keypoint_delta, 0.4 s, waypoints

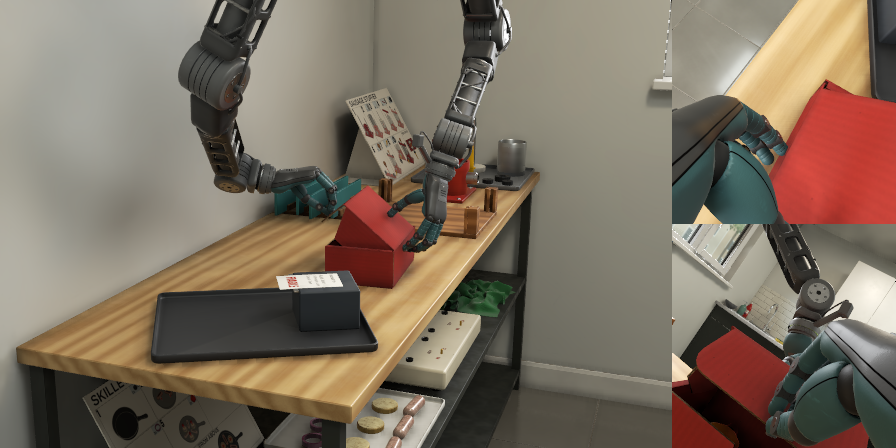R -12 449 1873, 64 76 4, 76 -65 3, 0, tips 15 37 125, 21 50 123, 4 47 120, -12 51 119. L 144 491 1844, -68 68 29, -35 -64 68, 76, tips 15 -1 125, 22 -93 126, 4 -92 125, -13 -93 122. Base. Camera 589, 0 25 97, 100 -1 0

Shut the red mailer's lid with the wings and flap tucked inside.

R514515470481505547480506556t500505498i500499500m500502501r500506503 L497501501504504494496492506t500492500i499503500m500502500r500505500
